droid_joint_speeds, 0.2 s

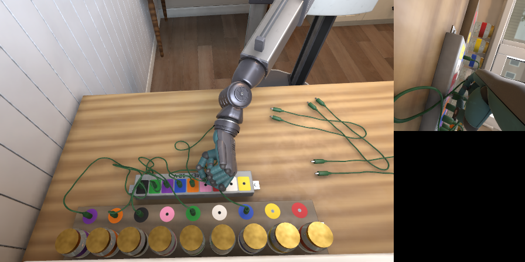R joints 26 76 201 59 -16 -136, 836 -355 57, 55 -70 -46, 79 62 0, 0, tips 14 37 104, 20 57 103, 7 33 70, -8 29 64, -17 31 56. Torso joints 609. Base. Camera 1030 -317 582, -55 -11 -83, -13 99 -5

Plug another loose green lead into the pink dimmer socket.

[0.00, 0.04, 0.000, -0.12, -0.02, 0.12, 1.00, 0.000, 0.000, 0.000, 0.000, 0.000, 0.000, 0.000, 0.000, 0.000, 0.000, 0.000, 0.000, 0.000, 0.000, 0.000, 0.000, 0.000, 0.000, 0.00]
